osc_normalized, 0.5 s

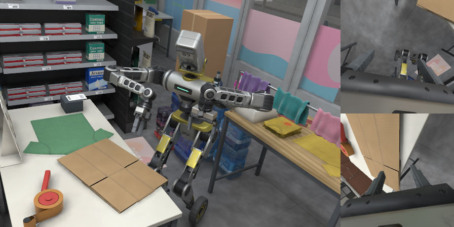R 445 -54 112, 58 13 -80, -79 -12 -60, 64. L 378 271 221, 0 0 -100, 0 -100 0, 110. Base. Camera 1555 778 956, -77 -45 -46, -55 83 12

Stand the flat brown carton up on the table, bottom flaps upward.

[0.074, -0.023, -0.159, 0.113, -0.265, -0.286, 0.18, 0.000, 0.000, 0.000, 0.000, 0.000, 0.000, -1.00, 0.000, 0.000, 0.000]
